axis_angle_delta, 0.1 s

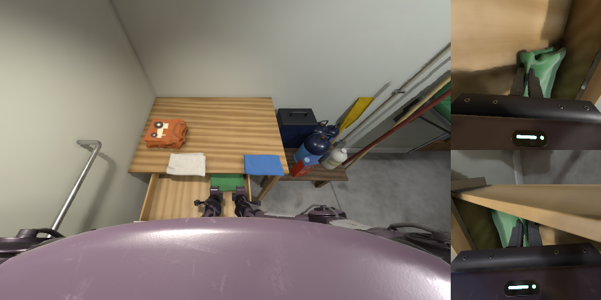R 397 -81 342, 67 0 -75, -74 1 -67, 8. L 397 57 342, 67 -1 -75, 75 -1 67, 7. Base. Head 0 58. Camera 122 0 1235, 53 0 -85, 0 -100 0

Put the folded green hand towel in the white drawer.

right position: 0.0 -0.1 0.2; rotation: -0.99 0.13 0.00 0.5; gripper: 2.0
left position: 0.1 0.0 0.2; rotation: 0.03 -1.00 0.00 0.4; gripper: 2.0
base: 0.0 0.0 0.0
